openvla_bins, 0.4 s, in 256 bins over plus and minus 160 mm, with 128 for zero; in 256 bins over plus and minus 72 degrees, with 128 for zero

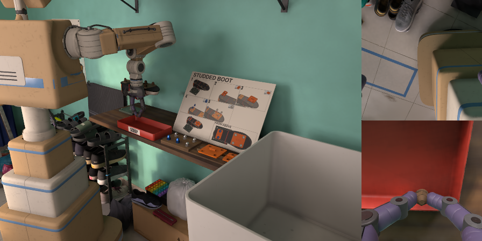R -213 -33 1407, -1 93 36, -76 -24 60, 8, tips 0 -12 146, 0 12 146. L -743 9 1518, 0 94 35, 97 9 -24, 126, tips 0 75 146, 0 -74 147. Base. Camera 1269, 0 -94 -35

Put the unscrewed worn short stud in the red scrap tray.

128 149 136 128 128 127 0 128 128 128 128 128 128 128 128 128 128 128 128 255 128 128 128 128 128 128 128 128 128
